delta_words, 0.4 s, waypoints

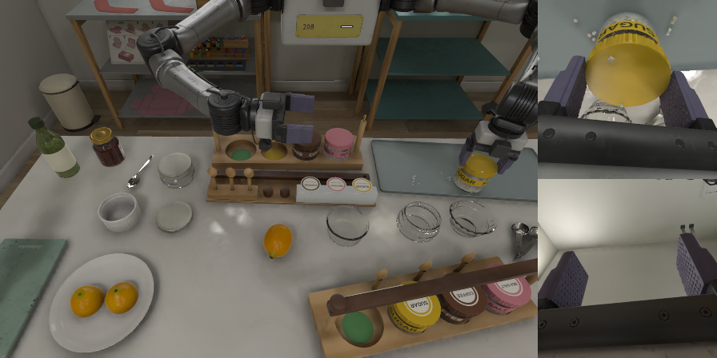R 79 399 537, 99 0 -12, 12 0 99, 94. L 537 560 569, 0 100 0, 94 0 -34, 78. Base. Camera 646, 0 74 68, 100 1 0

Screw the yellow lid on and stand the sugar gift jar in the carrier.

R away 1 L left 3 up 14 away 1 ccw 5 close 10 B500500500
